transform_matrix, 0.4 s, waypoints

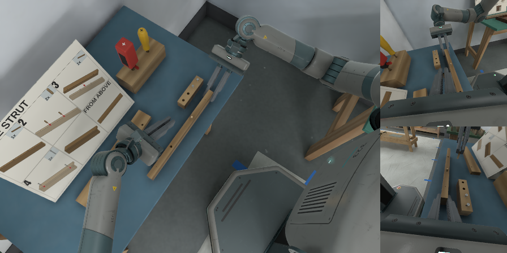R 502 -161 20, -4 80 -60, 100 5 0, 18. L 533 21 103, -4 -82 -57, -100 5 0, 6. Base. Camera 295 220 1002, 19 -24 -95, -80 -60 0
right matrix: -0.029 0.999 -0.038 0.502 0.603 0.048 0.796 -0.161 0.797 0.000 -0.603 0.020; gripper: 0.018
left matrix: -0.033 -0.999 -0.043 0.533 -0.567 0.055 -0.822 0.021 0.823 -0.003 -0.568 0.103; gripper: 0.006
base: 0.000 0.000 0.000

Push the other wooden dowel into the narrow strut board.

right matrix: -0.030 0.999 -0.038 0.503 0.599 0.048 0.799 -0.161 0.800 0.002 -0.600 0.020; gripper: 0.000
left matrix: -0.066 -0.994 -0.092 0.524 -0.564 0.113 -0.818 0.059 0.823 -0.002 -0.568 0.105; gripper: 0.000
